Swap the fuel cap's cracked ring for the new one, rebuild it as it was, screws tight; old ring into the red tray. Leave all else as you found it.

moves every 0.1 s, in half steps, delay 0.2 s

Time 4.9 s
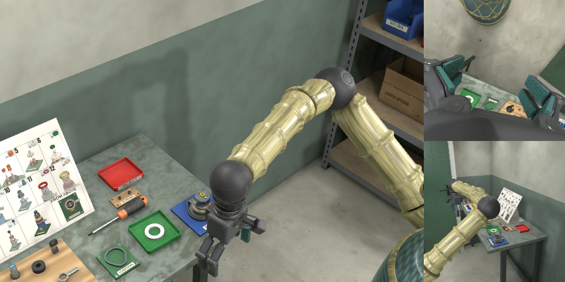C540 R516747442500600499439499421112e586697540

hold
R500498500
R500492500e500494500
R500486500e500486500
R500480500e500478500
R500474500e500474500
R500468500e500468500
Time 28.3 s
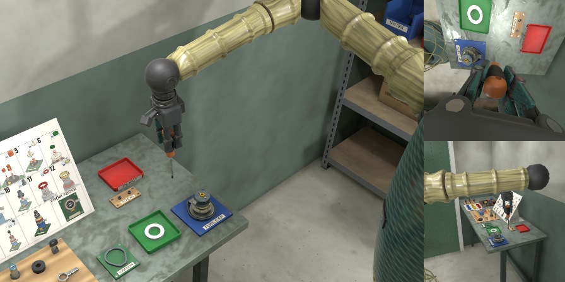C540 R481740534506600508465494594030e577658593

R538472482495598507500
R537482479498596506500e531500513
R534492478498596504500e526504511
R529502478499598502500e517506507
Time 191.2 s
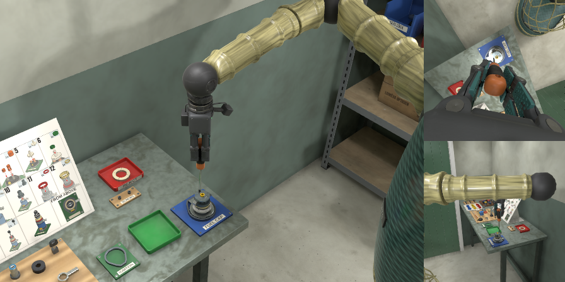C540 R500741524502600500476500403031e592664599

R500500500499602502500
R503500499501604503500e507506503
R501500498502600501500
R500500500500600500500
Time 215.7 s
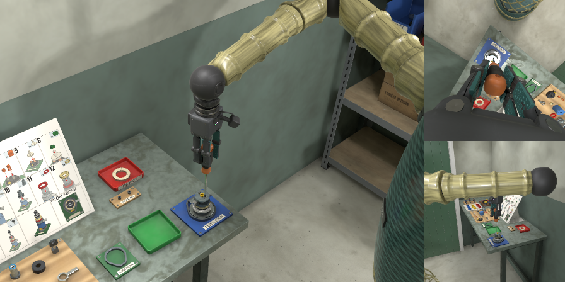C540 R504740520502600498436500423031e592660599

R502500501501600503500e509508504
R502500501499600502500
R500500500500602500500
R501500498502600501500
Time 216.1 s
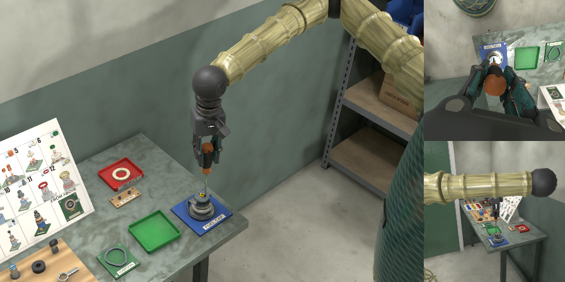C540 R505740520500600498401499489031e594661600

R501502498502598501500e502504501
R501502498502600501500
R500502500500602500500
R500502500500600500500e498504499
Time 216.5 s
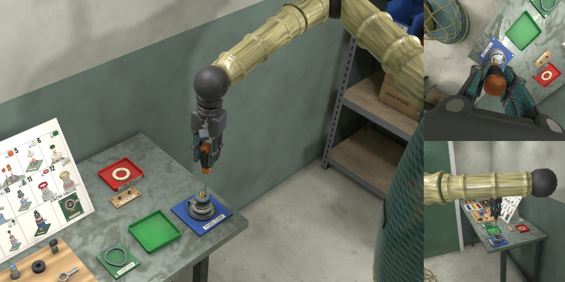C540 R505740519499600499420499560031e593661600

R501500498502600501500
R501500498502600501500
R501500498502600501500e494504498
R501502498502600501500
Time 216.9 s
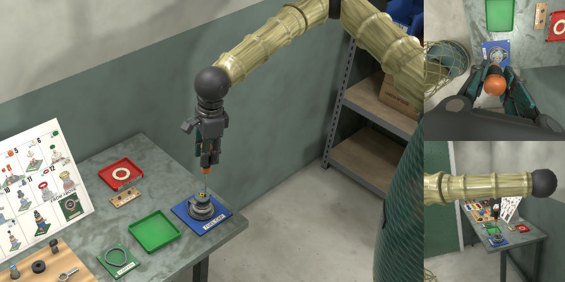C540 R505740519498600501484499599031e593661600

R501502498502600501500
R500502500500600500500e494506498
R500502500502600501500
R501502498502600501500
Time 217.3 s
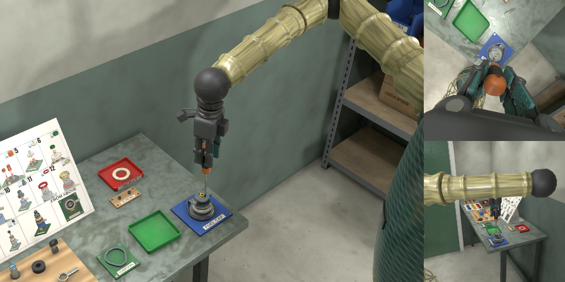C540 R505740519499600502556499583031e592661600

R499502497502600501500
R498502499500600500500e494506498
R498502499500600500500
R500502500502574501500
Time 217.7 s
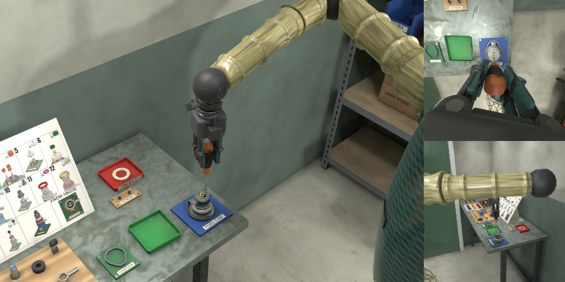C540 R505741519500600502598499521031e591662599

R501502498502532501500
hold
hold
R500500500500496500500
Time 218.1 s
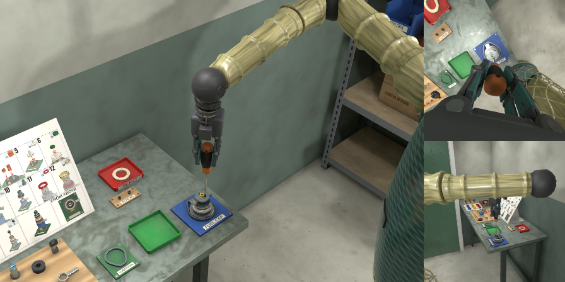C540 R505741519501600502599499488031e591662599

R500494500500482500500
R501488498500464500500e502498501
R501488498501436498500
R501496498501412498500e500502500
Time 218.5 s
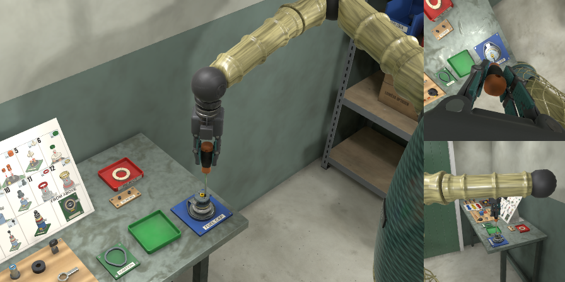C540 R505739519501600502600499501031e591661599

R499498497500402500500
R501498498500400500500
R500498500500400500500
R500500500498402499500e509502504
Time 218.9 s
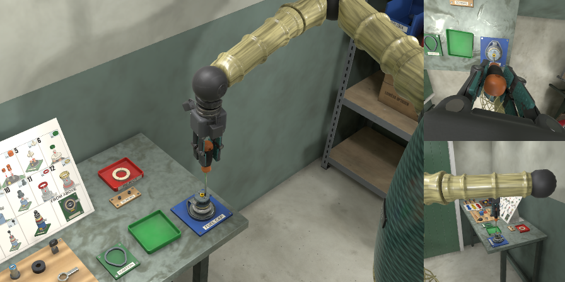C540 R505739519499600503569499573031e592661599

R501498498498400499500
R502498501500400500500
R500498500500398500500e506500502
R501500498501400498500
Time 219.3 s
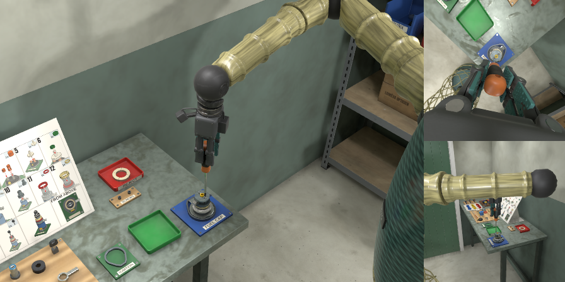C540 R505739520498600501500499600031e593660600

R501500498501400498500
R500498500498400499500e506498502
R500498500498400499500
R500500500500400500500e502502501
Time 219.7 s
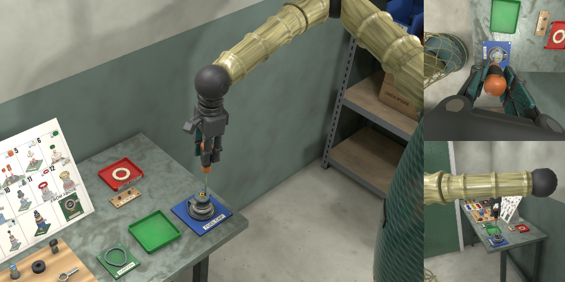C540 R505739520498600499438499579031e594660600

R498500499500400500500
R498498499501400498500
R499496497501400498500e494500498
R499498497498400499500
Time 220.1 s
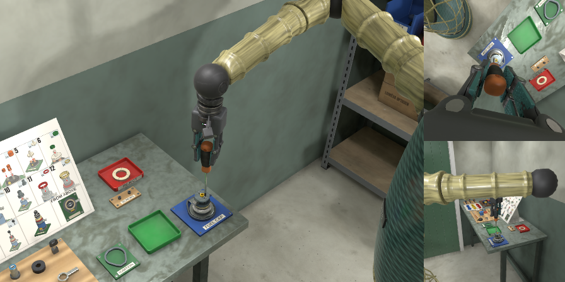C540 R505739520499600498401499514031e594660600

R501500498498400499500
R500498500500400500500
R499498497500400500500e493502497
R499498497501400498500
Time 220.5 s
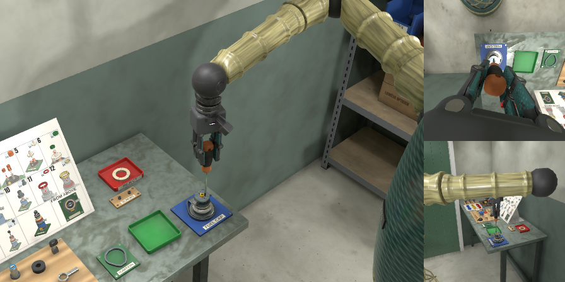C540 R505739520501600498418499442031e593659600

R501500498501400498500
R501500498500402500500
R499500497500420500500e499504502
R499500497500444500500
